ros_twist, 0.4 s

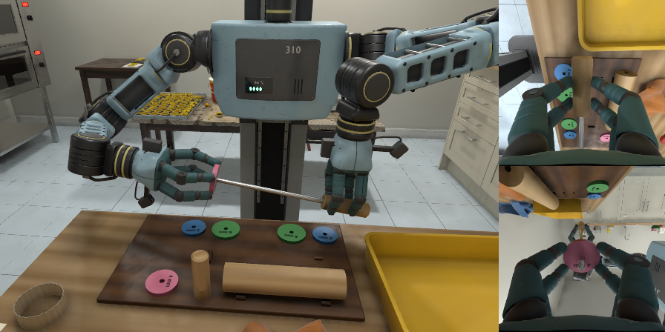R 409 -120 165, 0 98 -18, -100 0 0, 40, tips 19 -28 131, 19 28 131, -19 28 131, -19 -29 131. L 412 123 126, 0 -3 -100, 100 -1 0, 20, tips 19 18 130, 19 -18 131, -19 -18 131, -19 18 131. Base. Camera 943 -13 457, -89 -6 -44, -7 100 1

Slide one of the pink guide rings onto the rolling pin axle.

right_twist: {linear: {x: -0.001, y: 0.033, z: -0.006}, angular: {x: 0.00, y: 0.00, z: 0.00}}
right_gripper: {position: 0.025}
right_thumb: {thumb_x: 0.000, thumb_y: 0.000, thumb_z: 0.000}
right_index: {index_x: 0.000, index_y: 0.000, index_z: 0.000}
right_middle: {middle_x: 0.000, middle_y: 0.000, middle_z: 0.000}
right_ring: {ring_x: 0.000, ring_y: 0.000, ring_z: 0.000}
left_twist: {linear: {x: 0.000, y: 0.000, z: 0.000}, angular: {x: 0.00, y: 0.00, z: 0.00}}
left_gripper: {position: 0.005}
left_thumb: {thumb_x: 0.000, thumb_y: 0.000, thumb_z: 0.000}
left_index: {index_x: 0.000, index_y: 0.000, index_z: 0.000}
left_middle: {middle_x: 0.000, middle_y: 0.000, middle_z: 0.000}
left_ring: {ring_x: 0.000, ring_y: 0.000, ring_z: 0.000}
cmd_vel: {linear: {x: 0.000, y: 0.000}, angular: {z: 0.000}}
